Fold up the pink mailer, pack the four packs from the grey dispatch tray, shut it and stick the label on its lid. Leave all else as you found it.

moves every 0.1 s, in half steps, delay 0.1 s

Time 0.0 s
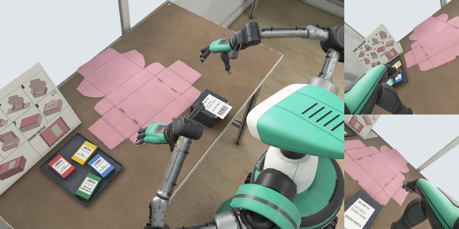C554 R551739479500600501415499553096t515488623i521606624m504606625r487607622l472604602e656703475 L498742389500600501585500448096t515512623i521394624m504394625r487393622l472396602e497744310

hold
R502492500 L502492500
R504474498e505474493 L502474498e506480501
R504456498500500502500e507450489 L504456498500500502500e512466499
R502446498e507436489 L504448498e516458500
R502456498e501438490 L502456498e514464502
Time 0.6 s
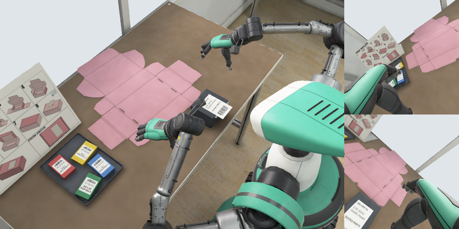C554 R551731479499600501415499553096t515488623i521606624m504606625r487607622l472604602e657694474 L498734389499600501585501448096t515512623i521394624m504394625r487393622l472396602e498738311

R498466500e501444492 L498466500e514470498
R496484502500500498500e500458496 L494482503500500498500e512480497
R496496502 L496496502
L498504502
hold
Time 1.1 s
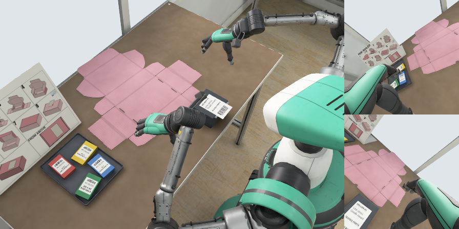C554 R551727479500600501415500553096t515488623i521606624m504606625r487607622l472604602e657685473 L498730389500600501585500447096t515512623i521394624m504394625r487393622l472396602e501734311

R500498500
hold
B501499500
B506496498
B513492495
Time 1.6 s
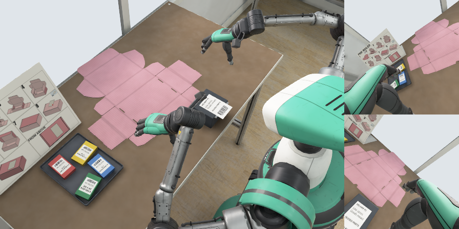C554 R551726479500600501415499553096t515488623i521606624m504606625r487607622l472604602e656685474 L498729390500600501585501447096t515512623i521394624m504394625r487393622l472396602e500734312

B520487493
B525482492
B530479490
B535477488
B537475487
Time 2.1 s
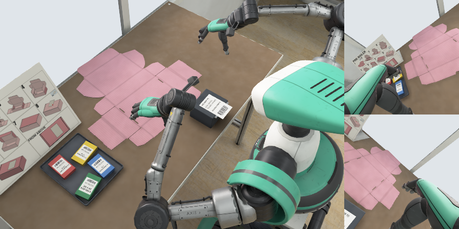C554 R548726498500600501417499556096t515488623i521606624m504606625r487607622l472604602e653685488 L492729410500600501583501444096t515512623i521394624m504394625r487393622l472396602e491734332

L498500500 B538474487
B538474487
B537475487
B533477488
B529481490
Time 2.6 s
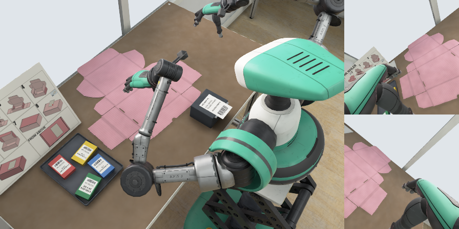C554 R545727523500600501420500560096t515488623i521606624m504606625r487607622l472604602e650685507 L484730438500600501580500440096t515512623i521394624m504394625r487393622l472396602e481734359

R502496496 B524484492
B517488494
B510493497
hold
hold
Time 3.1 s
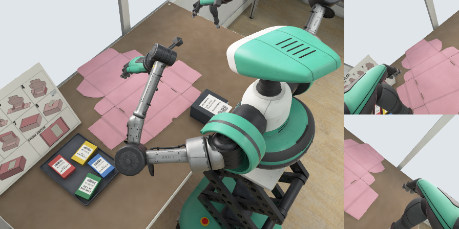C554 R544727533500600501421500561096t515488623i521606624m504606625r487607622l472604602e649685515 L482730449500600501579500439096t515512623i521394624m504394625r487393622l472396602e477734370

hold
hold
hold
hold
hold
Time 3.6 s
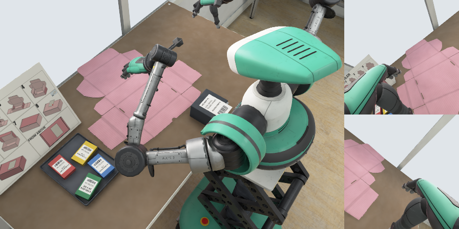C554 R544727533500600501421499561096t515488623i521606624m504606625r487607622l472604602e649685515 L482729449500600501579501439096t515512623i521394624m504394625r487393622l472396602e477734370

hold
hold
Li499500500m500513500r500505501
Li496500500m500539491r500528499l501515506
Li495500500m501556468r501560477l505546502
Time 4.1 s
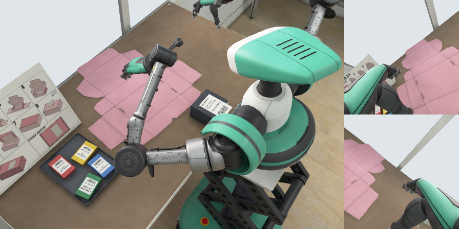C554 R544726532500600501421499561096t515488623i521606624m504606625r487607622l472604602e649685515 L482729449500600501579501439094t515512623i520394624m504411624r487403623l472399604e477734370

Li496500500m502545454r502558452l507563477
Lm502522461r505533448l506546454
Lr503507469l504517460
Lr500500490l501501481
Lm500500498r500500497l500499494
